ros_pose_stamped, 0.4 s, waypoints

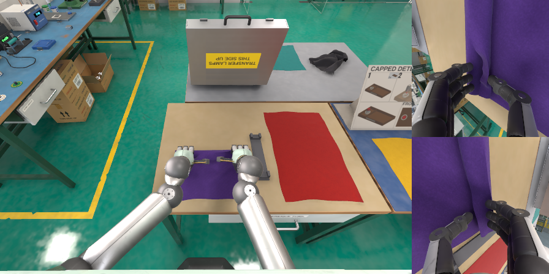R 565 -138 832, 65 -1 -76, 76 -2 65, 24, tips 0 -23 144, 23 18 146, 0 18 146, -23 20 146. L 559 80 831, 64 -2 -77, -77 2 -64, 27, tips 0 23 144, 23 -22 146, 0 -22 147, -23 -18 146. Base. Head 0 52. Camera 129 0 1523, 62 0 -79, 0 -100 0
right_pose: {position: {x: 0.5653, y: -0.1376, z: 0.8324}, orientation: {x: 0.672, y: 0.653, z: 0.245, w: 0.248}}
right_gripper: {position: 0.0236}
right_thumb: {thumb_x: 0.0000, thumb_y: -0.0234, thumb_z: 0.1444}
right_index: {index_x: 0.0230, index_y: 0.0177, index_z: 0.1458}
right_middle: {middle_x: 0.0000, middle_y: 0.0179, middle_z: 0.1460}
right_ring: {ring_x: -0.0230, ring_y: 0.0198, ring_z: 0.1464}
left_pose: {position: {x: 0.5588, y: 0.0802, z: 0.8308}, orientation: {x: -0.657, y: 0.674, z: -0.242, w: 0.236}}
left_gripper: {position: 0.0271}
left_thumb: {thumb_x: 0.0000, thumb_y: 0.0231, thumb_z: 0.1444}
left_index: {index_x: 0.0230, index_y: -0.0219, index_z: 0.1464}
left_middle: {middle_x: 0.0000, middle_y: -0.0217, middle_z: 0.1467}
left_ring: {ring_x: -0.0230, ring_y: -0.0179, ring_z: 0.1464}
base: {forward: 0.0000, left: 0.0000, turn_left: 0.000}
head: {pan: -0.002, tilt: 0.901}

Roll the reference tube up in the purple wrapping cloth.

right_pose: {position: {x: 0.5507, y: -0.1376, z: 0.8353}, orientation: {x: 0.669, y: 0.650, z: 0.254, w: 0.256}}
right_gripper: {position: 0.0302}
right_thumb: {thumb_x: 0.0000, thumb_y: -0.0239, thumb_z: 0.1446}
right_index: {index_x: 0.0230, index_y: 0.0233, index_z: 0.1470}
right_middle: {middle_x: 0.0000, middle_y: 0.0229, middle_z: 0.1470}
right_ring: {ring_x: -0.0230, ring_y: 0.0224, ring_z: 0.1464}
left_pose: {position: {x: 0.5463, y: 0.0802, z: 0.8346}, orientation: {x: -0.654, y: 0.671, z: -0.250, w: 0.244}}
left_gripper: {position: 0.0301}
left_thumb: {thumb_x: 0.0000, thumb_y: 0.0251, thumb_z: 0.1447}
left_index: {index_x: 0.0230, index_y: -0.0221, index_z: 0.1466}
left_middle: {middle_x: 0.0000, middle_y: -0.0233, middle_z: 0.1470}
left_ring: {ring_x: -0.0230, ring_y: -0.0226, ring_z: 0.1461}
base: {forward: -0.0001, left: 0.0001, turn_left: 0.000}
